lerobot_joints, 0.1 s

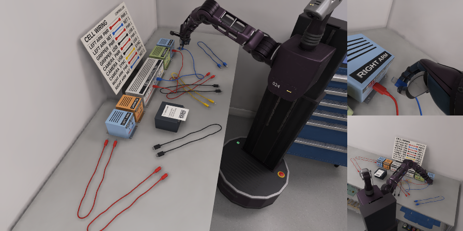R joints 144 58 105 80 -30 18 -78, 58 -723 57, 10 -16 -98, -84 -54 0, 10, tips 12 25 104, 21 48 106, 6 48 105, -9 36 47, -18 35 43. Torso joints 632. Base. Camera 993 237 831, -45 -51 -73, -74 67 0
{"j1.pos": 144.1, "j2.pos": 57.6, "j3.pos": 105.3, "j4.pos": 79.7, "j5.pos": -30.0, "j6.pos": 17.9, "j7.pos": -78.3, "grip.pos": 13, "thumb_x.pos": 12.1, "thumb_y.pos": 25.3, "thumb_z.pos": 104.3, "index_x.pos": 20.6, "index_y.pos": 48.2, "index_z.pos": 105.8, "middle_x.pos": 5.9, "middle_y.pos": 48.3, "middle_z.pos": 105.0, "ring_x.pos": -8.8, "ring_y.pos": 35.6, "ring_z.pos": 46.7, "little_x.pos": -18.3, "little_y.pos": 34.9, "little_z.pos": 43.0, "t1.pos": 632.2, "forward.pos": 0.0, "left.pos": 0.0, "turn_left.pos": 0.0}

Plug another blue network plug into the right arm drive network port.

{"j1.pos": 142.2, "j2.pos": 59.0, "j3.pos": 106.9, "j4.pos": 76.6, "j5.pos": -30.1, "j6.pos": 18.7, "j7.pos": -77.6, "grip.pos": 0, "thumb_x.pos": 14.1, "thumb_y.pos": 39.8, "thumb_z.pos": 99.5, "index_x.pos": 19.0, "index_y.pos": 40.9, "index_z.pos": 103.1, "middle_x.pos": 5.0, "middle_y.pos": 43.2, "middle_z.pos": 102.6, "ring_x.pos": -9.0, "ring_y.pos": 35.8, "ring_z.pos": 46.4, "little_x.pos": -17.9, "little_y.pos": 34.9, "little_z.pos": 43.0, "t1.pos": 632.2, "forward.pos": 0.0, "left.pos": 0.0, "turn_left.pos": 0.0}
